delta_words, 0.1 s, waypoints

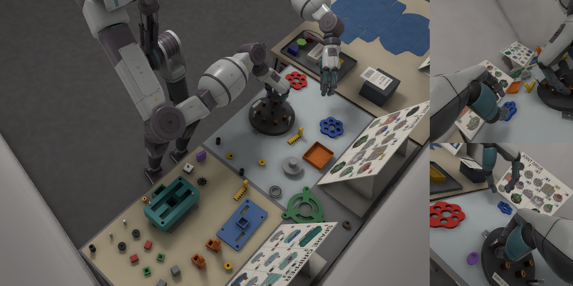R 288 1352 1116, 4 100 -2, 87 -4 -49, 3, tips 22 41 154, 24 72 156, 9 56 78. L 470 1280 1120, -1 88 -48, 1 48 88, 30, tips 21 -33 153, 30 -83 155, 6 -83 155. Base. Camera 2249, 2 83 56, 100 -3 0

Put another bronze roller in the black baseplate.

R right 0 open 2t500498500i500502499m500499501 L near 1 open 1t500501500i500500500m500501499 B500500500
